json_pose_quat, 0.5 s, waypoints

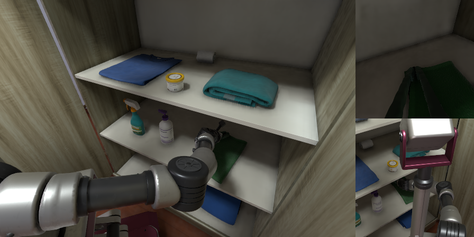R 777 384 29, 70 48 -53, 57 -82 1, 1. Camera 356 -238 693, 19 77 -61, 96 -26 -4
{"arm": {"position": [0.777, 0.384, 0.029], "rotation": [0.141, -0.835, -0.262, -0.463], "gripper": 0.001}}

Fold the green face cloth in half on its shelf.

{"arm": {"position": [0.771, 0.392, 0.038], "rotation": [0.140, -0.835, -0.262, -0.462], "gripper": 0.000}}
